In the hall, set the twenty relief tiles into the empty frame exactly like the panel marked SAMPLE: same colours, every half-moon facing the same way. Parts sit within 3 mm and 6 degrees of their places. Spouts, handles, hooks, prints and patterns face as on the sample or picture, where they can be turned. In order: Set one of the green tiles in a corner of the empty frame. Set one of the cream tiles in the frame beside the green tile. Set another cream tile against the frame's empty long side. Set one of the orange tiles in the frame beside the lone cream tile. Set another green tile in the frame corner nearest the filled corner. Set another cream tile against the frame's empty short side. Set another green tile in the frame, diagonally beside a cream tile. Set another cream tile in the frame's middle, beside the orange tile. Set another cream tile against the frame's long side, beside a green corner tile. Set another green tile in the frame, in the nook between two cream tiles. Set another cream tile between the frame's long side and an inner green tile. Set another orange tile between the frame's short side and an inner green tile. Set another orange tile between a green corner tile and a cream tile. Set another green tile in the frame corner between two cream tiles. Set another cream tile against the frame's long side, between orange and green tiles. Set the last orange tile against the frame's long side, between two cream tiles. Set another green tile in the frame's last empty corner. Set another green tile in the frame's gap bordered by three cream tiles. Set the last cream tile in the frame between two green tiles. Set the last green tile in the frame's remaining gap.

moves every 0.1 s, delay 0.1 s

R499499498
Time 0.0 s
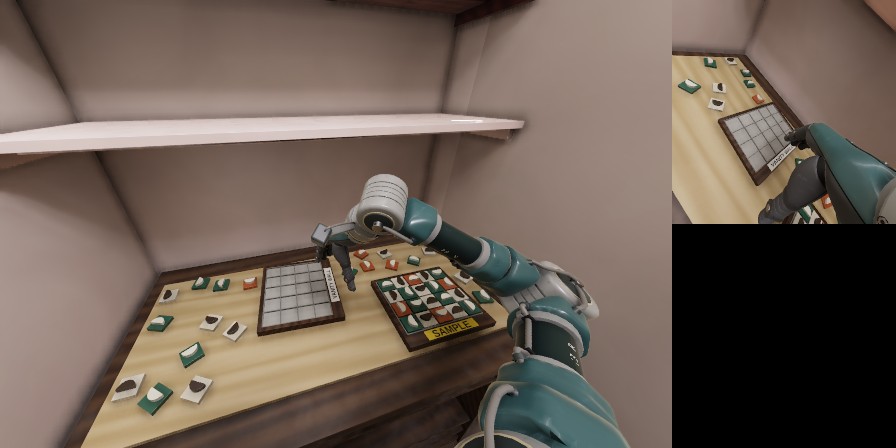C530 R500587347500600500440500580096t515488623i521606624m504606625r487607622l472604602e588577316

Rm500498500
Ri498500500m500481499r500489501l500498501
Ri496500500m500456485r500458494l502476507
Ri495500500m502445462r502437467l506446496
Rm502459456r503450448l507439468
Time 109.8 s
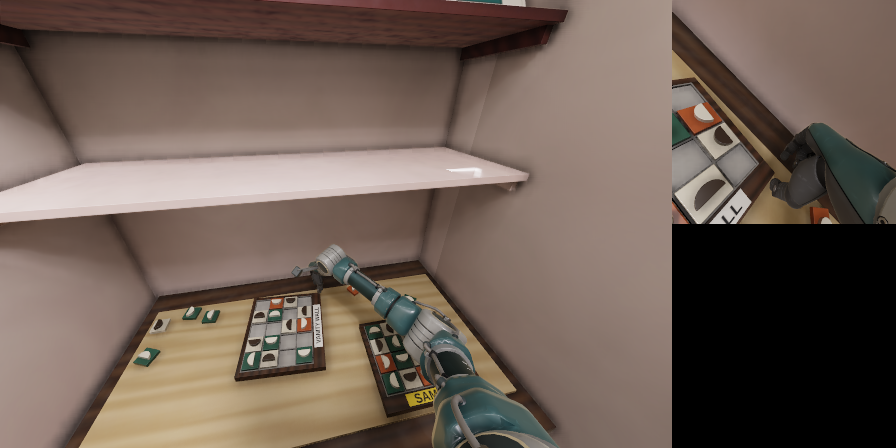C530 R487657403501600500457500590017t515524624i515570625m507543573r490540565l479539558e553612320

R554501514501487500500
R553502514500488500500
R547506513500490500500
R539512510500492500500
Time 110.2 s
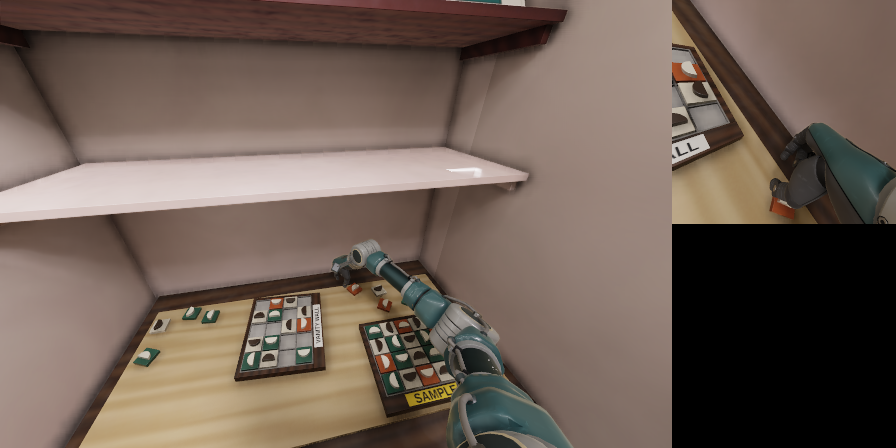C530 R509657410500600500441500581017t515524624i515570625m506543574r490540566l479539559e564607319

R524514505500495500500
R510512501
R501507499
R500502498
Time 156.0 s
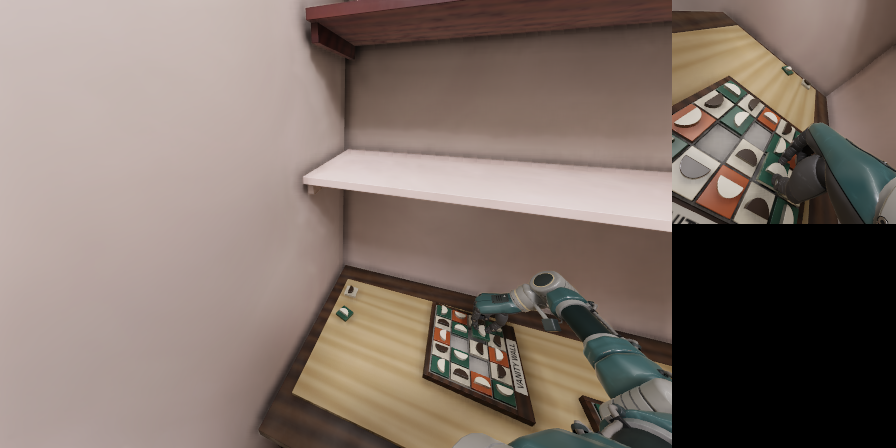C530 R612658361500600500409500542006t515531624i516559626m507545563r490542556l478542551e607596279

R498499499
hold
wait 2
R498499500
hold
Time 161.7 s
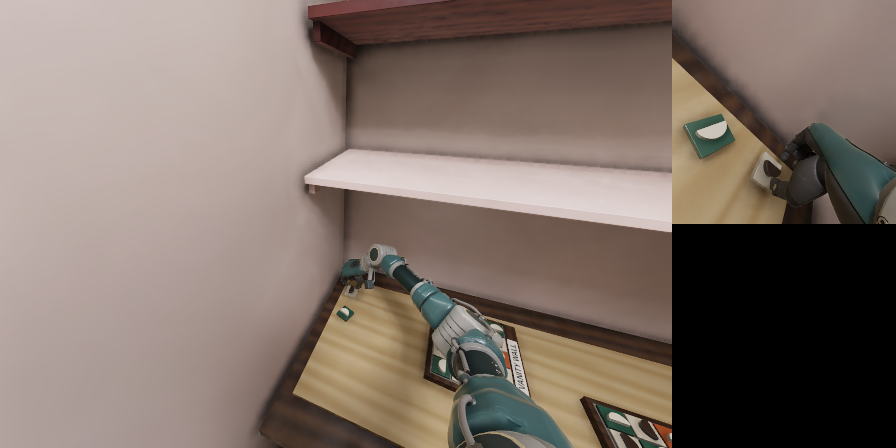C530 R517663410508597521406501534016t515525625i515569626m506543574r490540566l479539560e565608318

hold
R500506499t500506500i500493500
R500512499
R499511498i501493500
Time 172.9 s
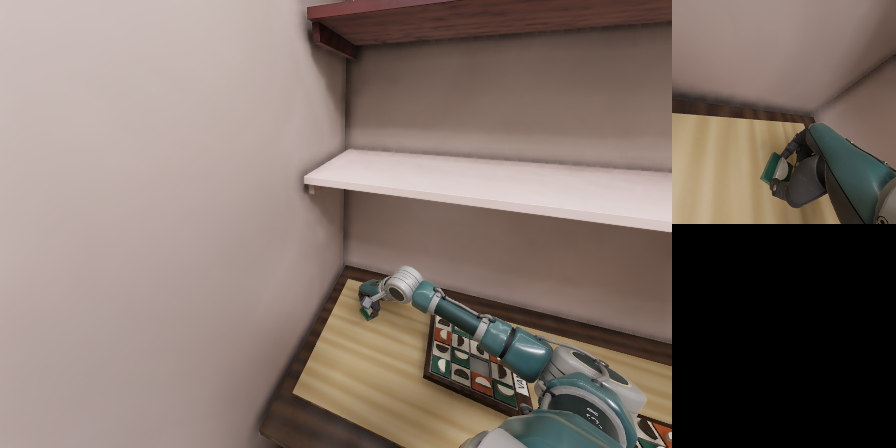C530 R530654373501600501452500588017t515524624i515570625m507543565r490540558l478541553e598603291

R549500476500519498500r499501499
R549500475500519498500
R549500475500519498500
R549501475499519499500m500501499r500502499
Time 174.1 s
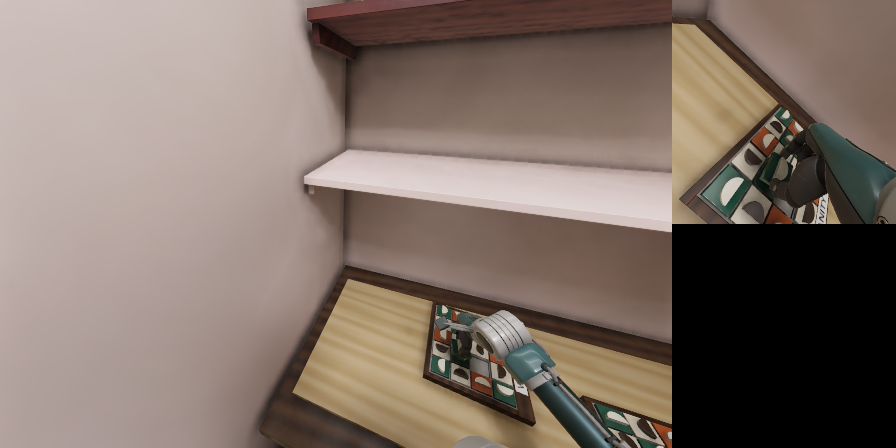C530 R591654344505600498531501595018t515524624i515570625m507545562r490543556l478542551e602613241

R521512489499507499500
R506513496
R499509500500501499500
hold
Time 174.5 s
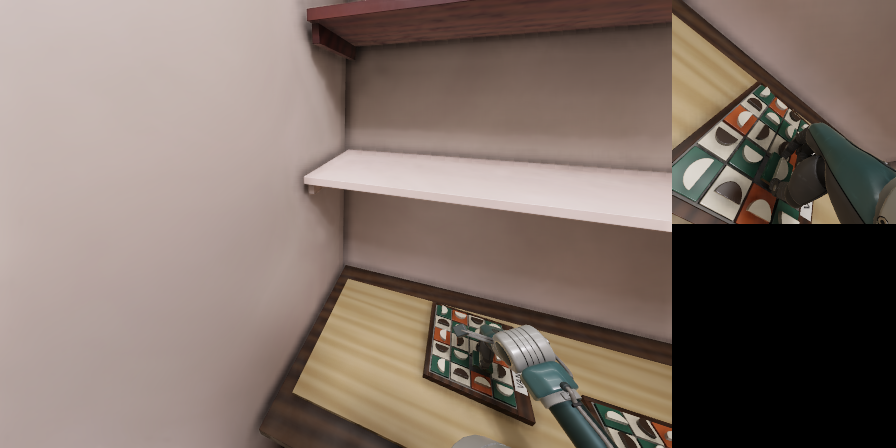C530 R601659339505600496542501591018t515524624i515570625m507545562r490543556l478542551e597618235

hold
hold
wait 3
R498500501
hold
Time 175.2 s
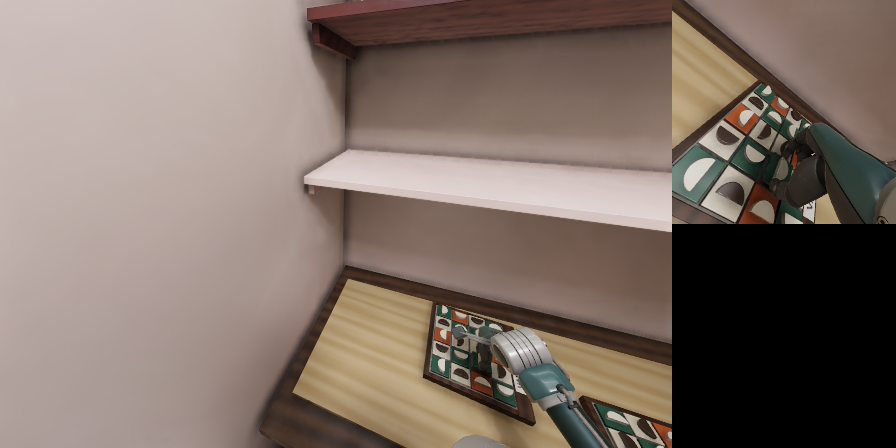C530 R601660339506600497542501591018t515524624i515570625m507545562r490543556l478542551e597618235

hold
R499499500
hold
R499500499500499500500
R500501498500498500500
R500503498500497500500
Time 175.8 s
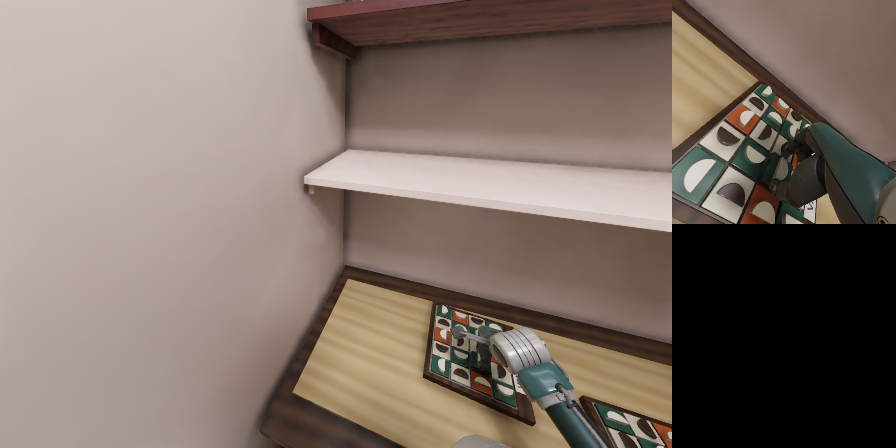C530 R601660339506600497542501591018t515524624i515570625m507545562r490543556l478542551e597618235

R499504499
R498505500
R499504500
R499504500
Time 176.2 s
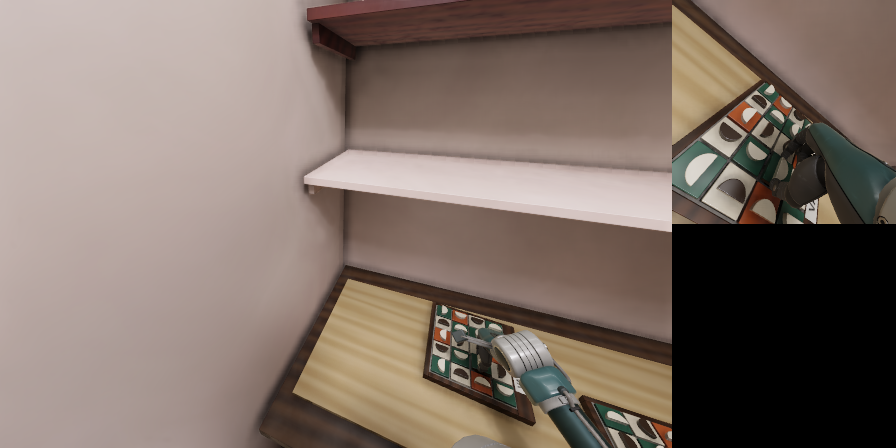C530 R601662339506600497539501592018t515524624i515570625m507545562r490543556l478542551e596618234

R498504500
R498503500
hold
hold
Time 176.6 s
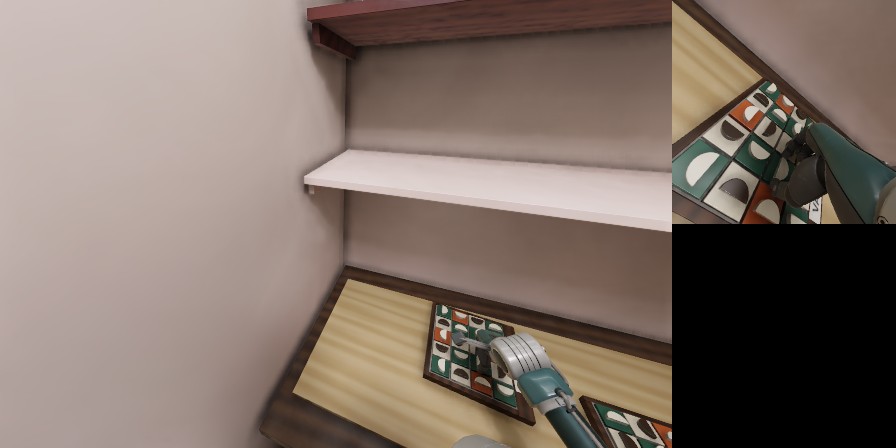C530 R601663339506600497539501592018t515524624i515570625m507545562r490543556l478542551e596619234

R498499500
hold
hold
R499500500
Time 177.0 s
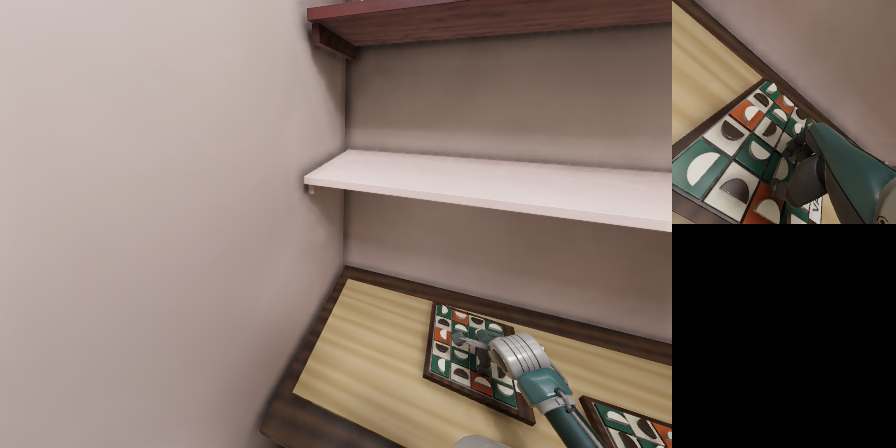C530 R600663339505600497539501592018t515524624i515570625m507545562r490543556l478542551e596619234

hold
hold
hold
Rt500504499i501496499
Rt500501500i500499500
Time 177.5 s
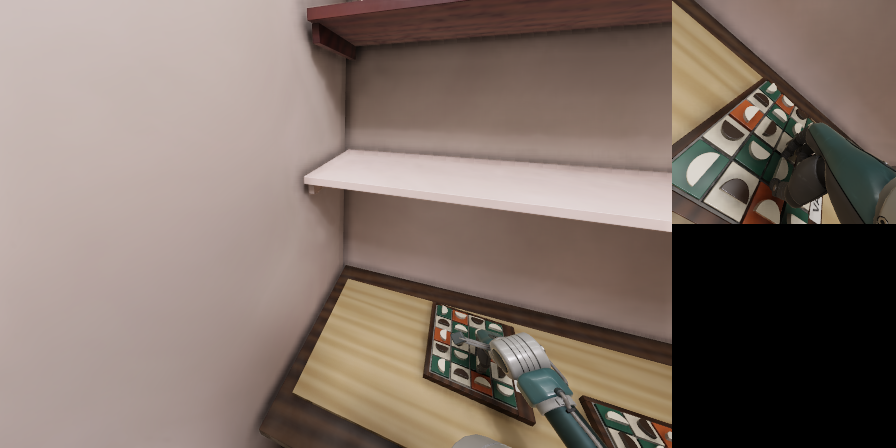C530 R601663339505600497539501592018t515525624i515570625m507545562r490543556l478542551e596619234

R498499500t500499500i500501500
R498496500t500498500i500501500
R499489500t500497500i500502500
R499482500t500497500i500502500
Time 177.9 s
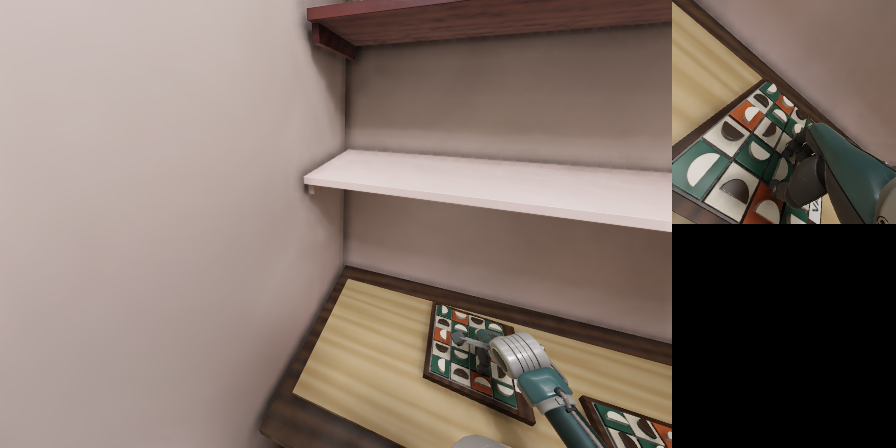C530 R600662339505600497539501592021t515523624i515572625m507545562r490543556l478542551e596619234

R499486499t500496500i500502500m500499503r500499502l500499501
Rm500499506r500496503l501498505
Ri500501500r500499505l500499503
Rm500500506r500499504l501498504
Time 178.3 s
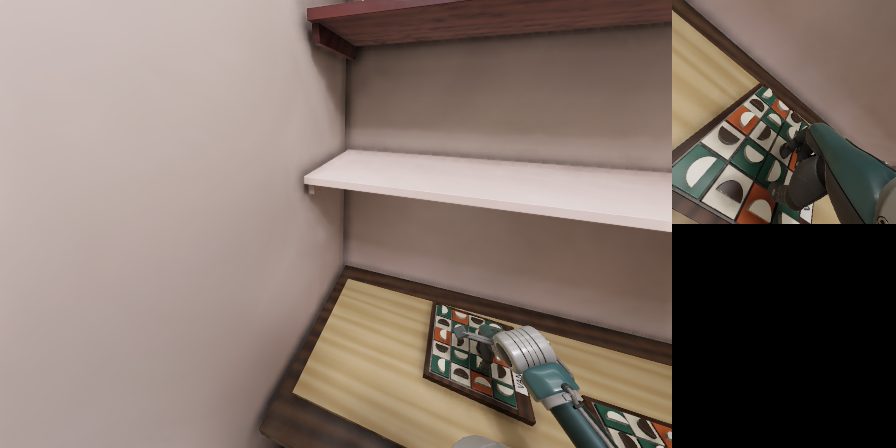C530 R600658339505600497539501592025t515519624i515574625m507544567r490540558l478540554e597617235

R499499500t500497500i500503500m500500505r500501505l501498503
R499494500t500492500i500508500m500499505
R499486499t500487500i500513500r500501503l500500502
R503475496t500483500i500516500r500500502
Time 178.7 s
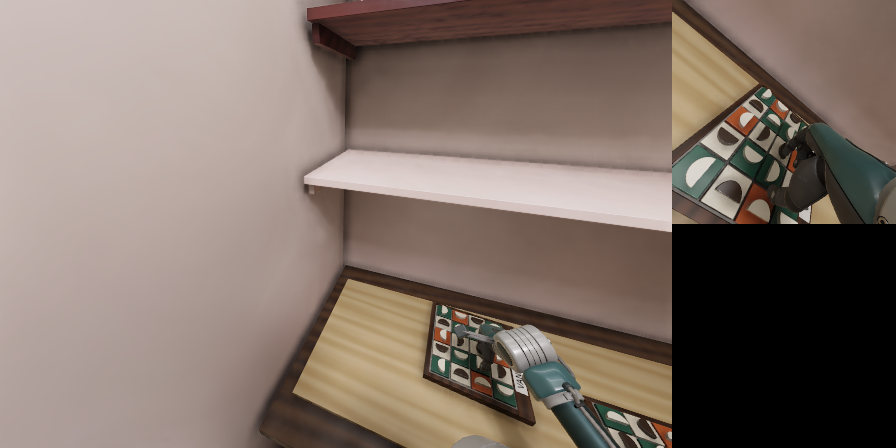C530 R600656339505600497539501592033t515514624i515580625m507544573r490541564l479538557e597617235

R508467490t500483500i500517500l500500501e499500496
R515465482501499501500r500499501l500500501e491508490
R520469474r500499501e488508484
R526475469500499501500e487507482
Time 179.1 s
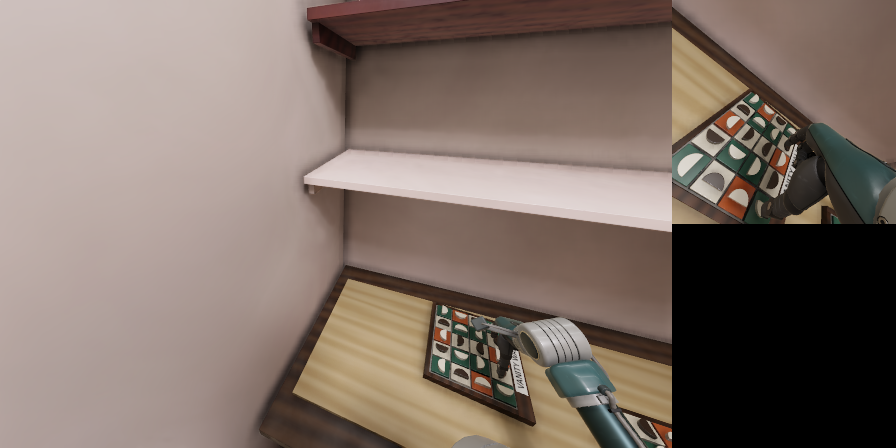C530 R605643333504600498539500592061t515495624i515599625m507543574r490541565l478539559e597617232

R528482467500499501500e487506481
R530490465501499501500e489501477
R530494464501499501500e487502479
R531497463500499501500e486505484
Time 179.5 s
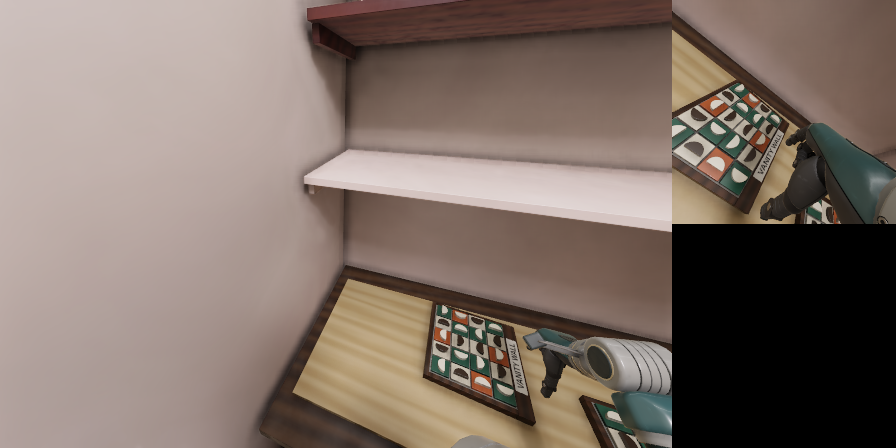C530 R618637320503600499537500593062t515495624i515600625m507543574r490540566l478539559e591619223

R530500464500499501500e488502485
R529501466500499501500e491500487
R526499469e491505494
R518500477e494506499
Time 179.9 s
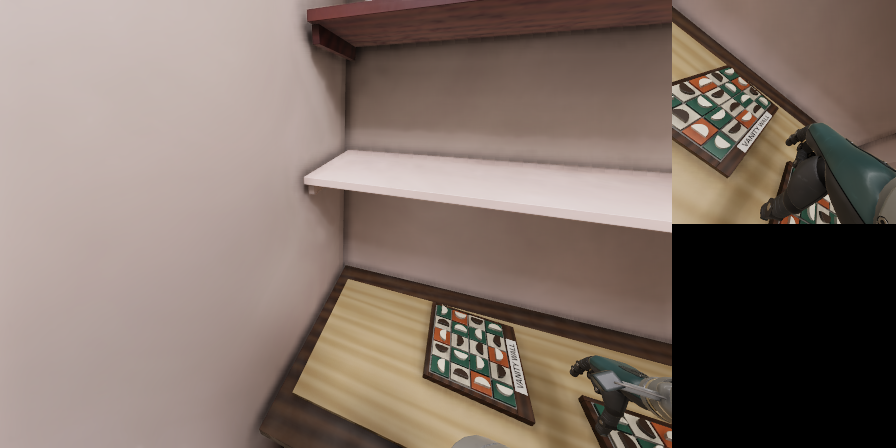C530 R631637305500600500536500593062t515495624i515600625m507543574r490540566l478539559e586620216

R511500486500500500500
R505499493
hold
R498500500
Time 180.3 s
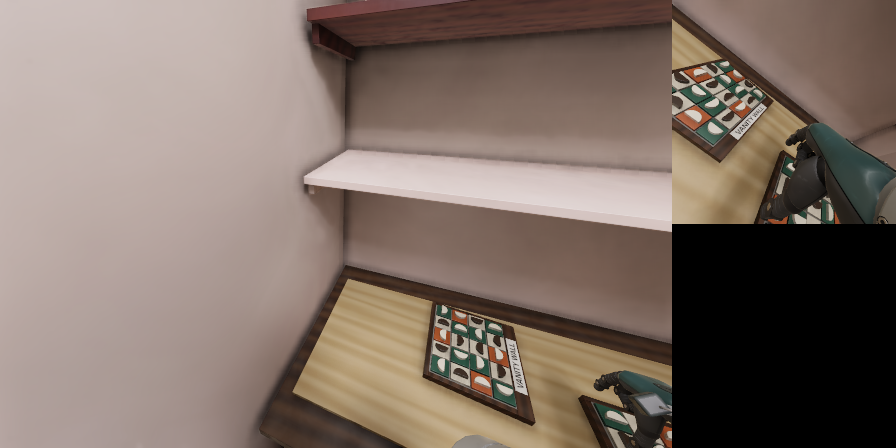C530 R635636299500600500535500593062t515495624i515600625m507543574r490540566l478539559e584621215

hold
hold
hold
hold
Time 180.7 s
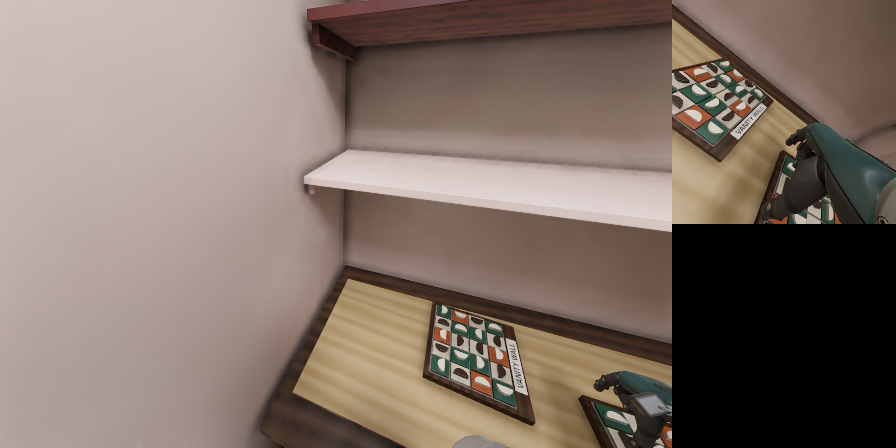C530 R635636299500600500536500593062t515495624i515600625m507543574r490540566l478539559e584621215

hold
hold
hold
hold
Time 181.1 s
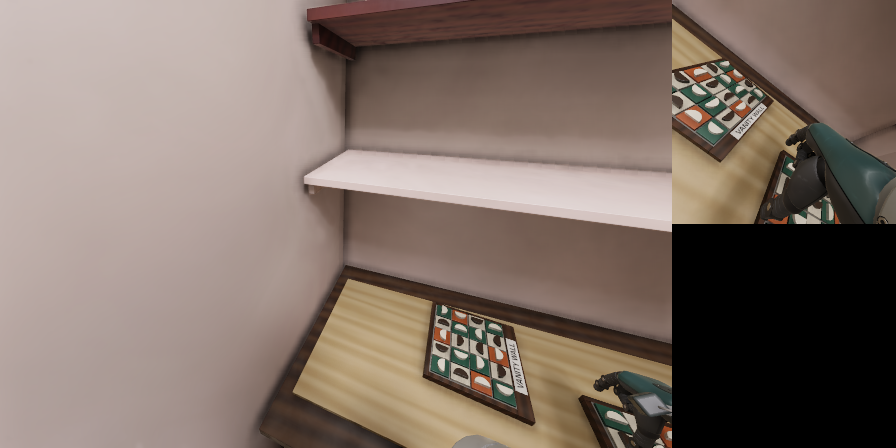C530 R635636299500600500536500593062t515495624i515600625m507543574r490540566l478539559e584621215

hold
hold
hold
hold
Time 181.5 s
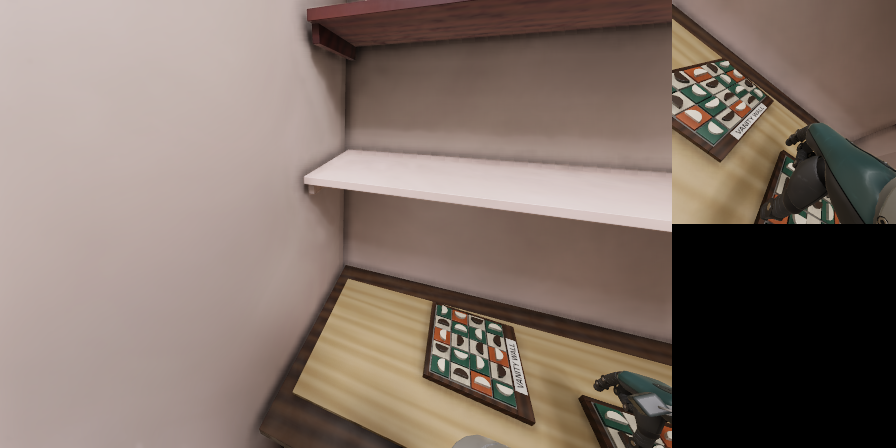C530 R635636299500600500536500593062t515495624i515600625m507543574r490540566l478539559e584621215

done
